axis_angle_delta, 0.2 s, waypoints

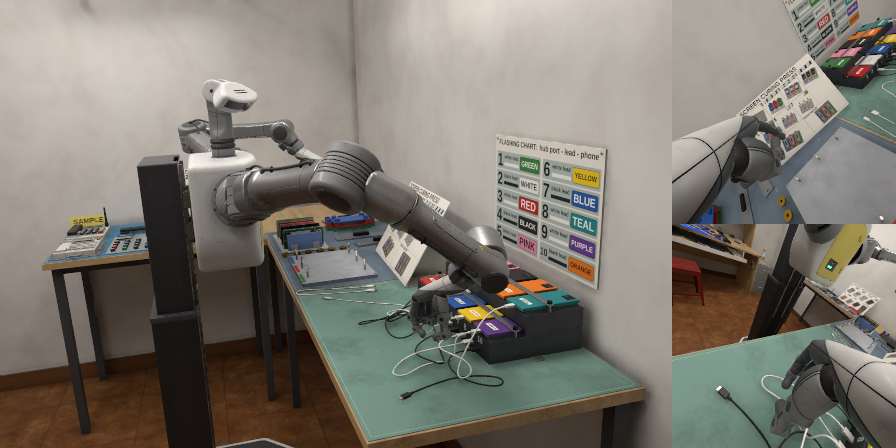R 426 -484 101, -10 -9 -99, -52 85 -3, 7, tips 17 34 122, 18 67 124, 7 47 80, -11 44 71. L 378 406 283, 0 0 -100, -97 23 0, 0, tips 27 -86 102, 31 -119 131, 6 -43 70, -10 -41 63. Base. Camera -4 -1508 633, 22 95 -24, 97 -24 -5

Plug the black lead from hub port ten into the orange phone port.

right position: -2.2 -2.6 -2.8; rotation: 0.01 0.02 -1.00 14.8; gripper: 0.7; thumb: 0.0 0.0 0.0; index: -0.1 0.0 0.0; middle: 0.0 0.0 0.0; ring: 0.0 0.0 0.0
left position: 0.0 0.0 0.0; thumb: 0.0 0.1 0.1; index: 0.0 0.0 0.0; middle: 0.1 0.0 -0.1; ring: 0.0 0.0 0.0
base: 0.0 0.0 0.0
